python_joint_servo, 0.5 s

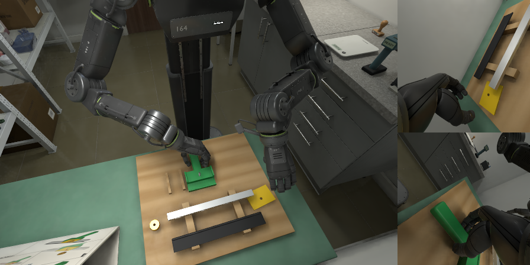R joints 15 40 -40 112 58 -59 -55, 420 -108 29, 29 -1 -96, 1 100 0, 33, tips 12 17 105, 18 62 106, 3 62 105, -10 62 102, -23 64 92. L joints 48 23 -62 95 17 -81 40, 569 72 103, 7 24 -97, -97 25 0, 32, tips 12 -17 104, 18 -62 105, 3 -62 105, -10 -62 102, -23 -64 92. Torso joints 821. Base. Camera 745 -173 613, -60 15 -79, 26 96 -2
right.servo_j([0.262, 0.705, -0.699, 1.955, 1.013, -1.023, -0.963])
right.gripper.move(0.033)
right.move_thumb(0.012, 0.017, 0.105)
right.move_index(0.018, 0.062, 0.106)
right.move_middle(0.003, 0.062, 0.105)
right.move_ring(-0.010, 0.062, 0.102)
right.move_little(-0.023, 0.064, 0.092)
left.servo_j([0.835, 0.394, -1.083, 1.662, 0.296, -1.419, 0.691])
left.gripper.move(0.032)
left.move_thumb(0.012, -0.017, 0.104)
left.move_index(0.018, -0.062, 0.105)
left.move_middle(0.003, -0.062, 0.105)
left.move_ring(-0.010, -0.062, 0.102)
left.move_little(-0.023, -0.064, 0.092)
torso.move(0.821)
base.move(0.000, 0.000, 0.000)

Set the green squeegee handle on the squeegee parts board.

right.servo_j([0.263, 0.703, -0.700, 1.953, 1.012, -1.023, -0.964])
right.gripper.move(0.010)
right.move_thumb(0.012, 0.023, 0.105)
right.move_index(0.018, 0.056, 0.105)
right.move_middle(0.003, 0.056, 0.105)
right.move_ring(-0.010, 0.054, 0.102)
right.move_little(-0.023, 0.055, 0.092)
